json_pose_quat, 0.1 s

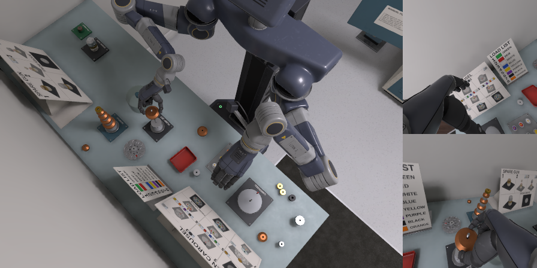R 431 -154 186, 26 33 -91, 77 -64 -1, 34, tips 16 12 124, 15 78 126, 6 45 63, -10 43 56, -22 42 50. L 427 248 411, 0 0 -100, -100 0 0, 96, tips 15 12 123, 21 -106 124, 4 -106 125, -13 -107 122, -28 -104 102. Base. Camera 633 339 1300, -23 -24 -94, -71 71 0
{"right": {"position": [0.431, -0.154, 0.186], "rotation": [0.095, -0.884, -0.416, -0.191], "gripper": 0.034, "thumb": [0.016, 0.012, 0.124], "index": [0.015, 0.078, 0.126], "middle": [0.006, 0.045, 0.063], "ring": [-0.010, 0.043, 0.056], "little": [-0.022, 0.042, 0.050]}, "left": {"position": [0.427, 0.248, 0.411], "rotation": [0.001, 0.707, -0.707, 0.000], "gripper": 0.096, "thumb": [0.015, 0.012, 0.123], "index": [0.021, -0.106, 0.124], "middle": [0.004, -0.106, 0.125], "ring": [-0.013, -0.107, 0.122], "little": [-0.028, -0.104, 0.102]}, "base": [0.000, 0.000, 0.000]}

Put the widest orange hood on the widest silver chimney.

{"right": {"position": [0.431, -0.154, 0.147], "rotation": [0.095, -0.884, -0.415, -0.191], "gripper": 0.019, "thumb": [0.017, 0.031, 0.122], "index": [0.017, 0.060, 0.123], "ring": [-0.010, 0.044, 0.056]}, "left": {"rotation": [0.000, 0.707, -0.707, 0.000]}}
